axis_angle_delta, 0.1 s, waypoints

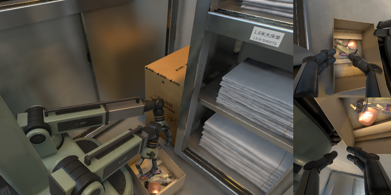R 342 -190 213, -53 -28 -80, 77 -56 -32, 22, tips 0 -20 145, 12 19 146, -12 19 146. L 535 -140 225, -29 -49 -82, -95 24 19, 30, tips 0 24 146, 12 -23 146, -12 -23 146. Camera -1 -551 1133, 54 55 -64, 71 -70 0

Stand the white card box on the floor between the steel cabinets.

right position: 0.6 -0.6 1.0; rotation: -0.22 -0.97 0.03 0.8; gripper: 2.2; thumb: 0.0 0.0 0.0; index: 0.0 0.0 0.0; middle: 0.0 0.1 0.0
left position: -0.5 0.7 1.2; rotation: 0.30 -0.28 0.91 0.4; gripper: 3.0; thumb: 0.0 0.0 0.0; index: 0.0 0.0 0.0; middle: 0.0 0.0 0.0
